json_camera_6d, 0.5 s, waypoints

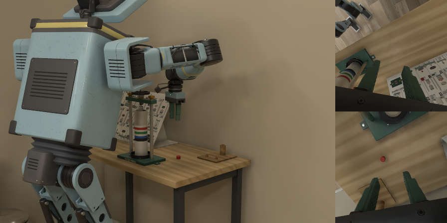R 34 26 2130, 0 99 16, -48 -14 87, 45. L -318 -106 2224, 0 99 17, -4 -17 98, 42. Base. Camera 570, 0 -99 -16
{"right": {"position": [0.034, 0.026, 2.130], "rotation": [-0.879, 0.074, -0.471, -0.477, -0.142, 0.868], "gripper": 0.045}, "left": {"position": [-0.318, -0.106, 2.224], "rotation": [-0.999, 0.006, -0.039, -0.039, -0.170, 0.985], "gripper": 0.042}, "base": [0.000, 0.000, 0.000]}

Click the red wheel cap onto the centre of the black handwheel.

{"right": {"position": [0.051, 0.166, 2.124], "rotation": [-0.885, 0.077, -0.459, -0.466, -0.151, 0.872], "gripper": 0.040}, "left": {"position": [-0.318, -0.105, 2.224], "rotation": [-0.999, 0.005, -0.039, -0.039, -0.170, 0.985], "gripper": 0.042}, "base": [0.000, 0.000, 0.000]}
